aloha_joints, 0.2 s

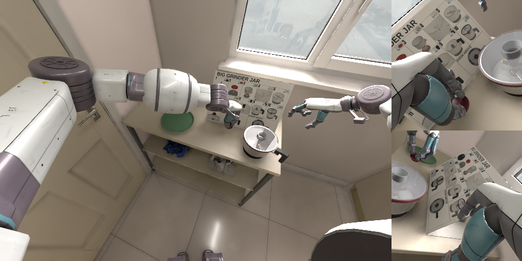R joints 24 81 -26 90 122 -45 -61, 597 -570 979, 13 11 -99, 71 68 17, 50, tips 21 10 153, 21 106 154, 9 55 93. L joints 95 15 -105 99 50 -47 53, 622 -217 957, 1 -2 -100, -67 74 -2, 12, tips 22 -41 154, 34 -73 155, 9 -75 154. Torso joints 550. Base. Camera 129 -5 1524, 63 -5 -78, -7 -100 0
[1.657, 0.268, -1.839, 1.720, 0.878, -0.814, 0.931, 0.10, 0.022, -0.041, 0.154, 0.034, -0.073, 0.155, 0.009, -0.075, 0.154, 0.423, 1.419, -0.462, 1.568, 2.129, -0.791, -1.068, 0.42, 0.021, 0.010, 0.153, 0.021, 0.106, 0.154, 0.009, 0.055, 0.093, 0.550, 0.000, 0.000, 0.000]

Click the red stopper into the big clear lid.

[1.670, 0.188, -1.811, 1.729, 0.876, -0.885, 0.993, 0.00, 0.023, -0.056, 0.149, 0.033, -0.067, 0.153, 0.009, -0.068, 0.152, 0.422, 1.417, -0.463, 1.565, 2.129, -0.792, -1.070, 0.42, 0.021, 0.010, 0.153, 0.021, 0.106, 0.155, 0.009, 0.055, 0.093, 0.551, 0.000, 0.000, 0.000]
